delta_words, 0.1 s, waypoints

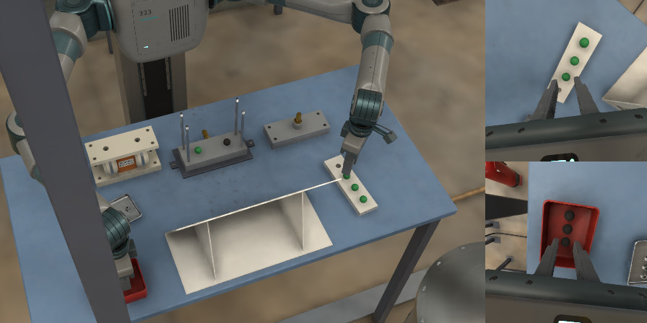R -250 1499 719, 0 100 0, -37 0 93, 31. L 355 1464 1068, 0 100 0, -48 0 -88, 34. Base. Camera 2420, 3 81 59, 100 -3 0

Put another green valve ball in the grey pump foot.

R left 10 up 50 away 40 tipaway 0 L down 35 tipaway 0 B500500500
